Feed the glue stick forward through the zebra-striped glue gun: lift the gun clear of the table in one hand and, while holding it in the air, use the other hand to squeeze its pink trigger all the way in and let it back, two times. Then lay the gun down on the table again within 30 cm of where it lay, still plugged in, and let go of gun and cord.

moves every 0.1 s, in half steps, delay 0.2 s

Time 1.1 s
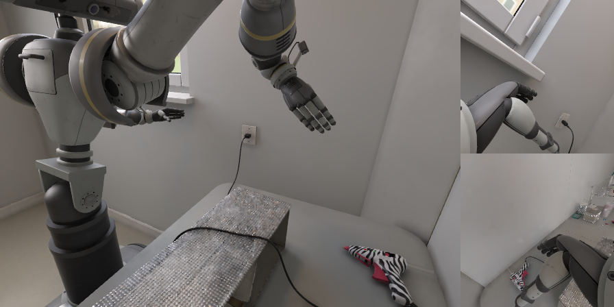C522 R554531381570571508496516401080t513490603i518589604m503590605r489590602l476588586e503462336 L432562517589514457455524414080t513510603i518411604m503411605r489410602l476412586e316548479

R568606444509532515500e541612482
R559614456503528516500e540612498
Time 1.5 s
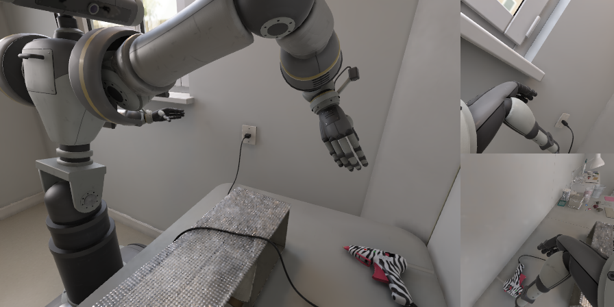C522 R571549366564577498469524408080t513490603i518589604m503590605r489590602l476588586e511485328 L432562516589514457455524414080t513510603i518411604m503411605r489410602l476412586e316548479

R536604505491512514500e536592546
R527588515488508511500
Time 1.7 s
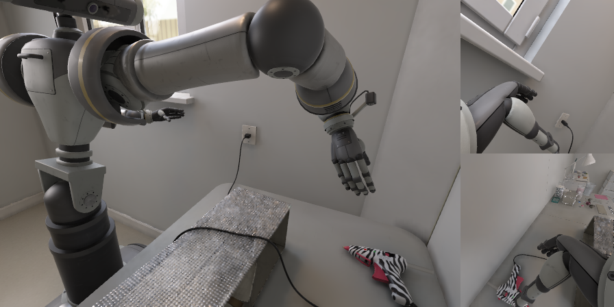C522 R576563362558581493459522411080t513490603i518589604m503590605r489590602l476588586e515497330 L432562516589514457455524414080t513510603i518411604m503411605r489410602l476412586e316548479

R525570522487504509500
R523552526487500505500
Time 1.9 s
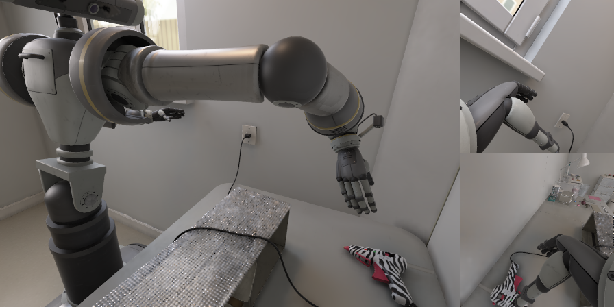C522 R580574363553584488454516413080t513490603i518589604m503590605r489590602l476588586e520507335 L432562516589514457455524414080t513510603i518411604m503411605r489410602l476412586e316548479

R520534529488498502500e517532556
R517522525492498500500
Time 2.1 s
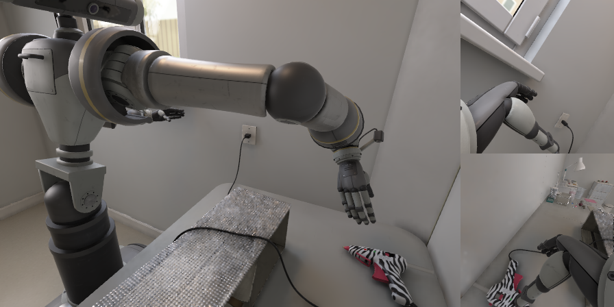C522 R583582365550585483452510413080t513490603i518589604m503590605r489590602l476588586e523514342 L432562516589514457455524414080t513510603i518411604m503411605r489410602l476412586e316548479

R516510521494498499500
R508508511
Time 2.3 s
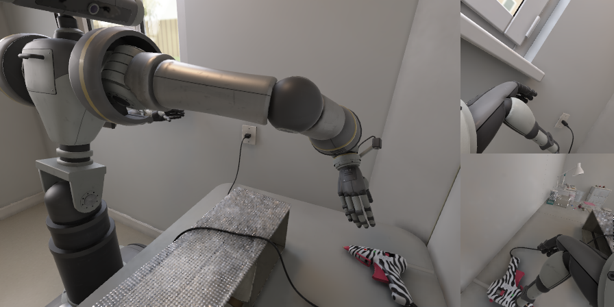C522 R585587367549585479452506412080t513490603i518589604m503590605r489590602l476588586e524518347 L432562516589514457455524414080t513510603i518411604m503411605r489410602l476412586e316548479

R503502504498500500500
hold
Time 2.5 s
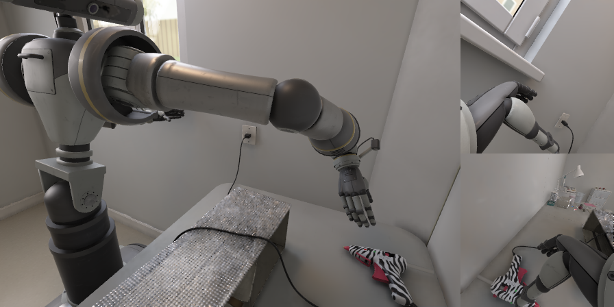C522 R587588370549584478453504412080t513490603i518589604m503590605r489590602l476588586e525520352 L432562516589514457455524414080t513510603i518411604m503411605r489410602l476412586e316548479

hold
hold
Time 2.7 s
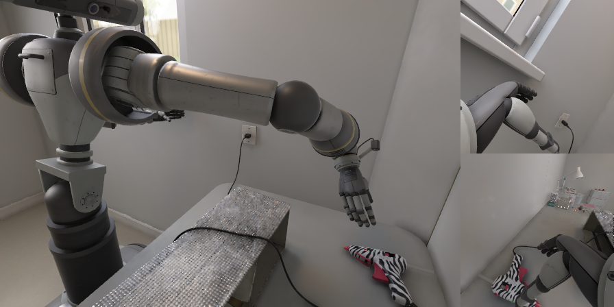C522 R587588370549584477453503412080t513490603i518589604m503590605r489590602l476588586e526520352 L432562516589514457455524414080t513510603i518411604m503411605r489410602l476412586e316548479

R500504500 L500506500
R500518500498500500500e502518502 L500522502498500500500e499512506
R500538500496500501500e507536503 L500542502e497526515
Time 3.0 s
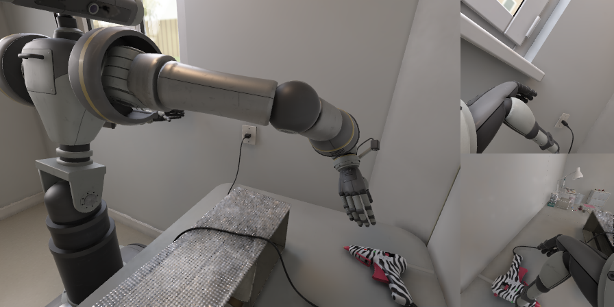C522 R587588370549584477453503412080t513490603i518589604m503590605r489590602l476588586e526520353 L432562516589514457455524414080t513510603i518411604m503411605r489410602l476412586e316548479

R500552502e509544502 L503558504496500503500e495540517
R500554502e509542502 L503558504e495544515
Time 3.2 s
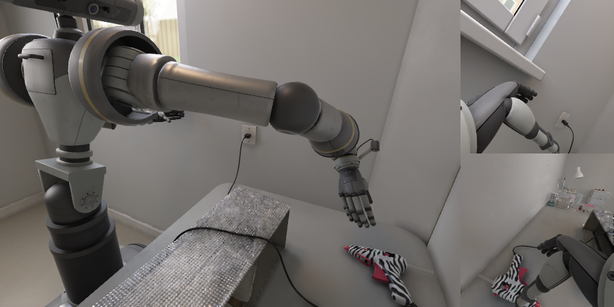C522 R587589370549584477453503412080t513490603i518589604m503590605r489590602l476588586e526522353 L432564516589514457455523414080t513510603i518411604m503411605r489410602l476412586e316549479

R500544498500500500500e508534500 L498544498e495540515
R500538498e509526502 L498536498e493538514
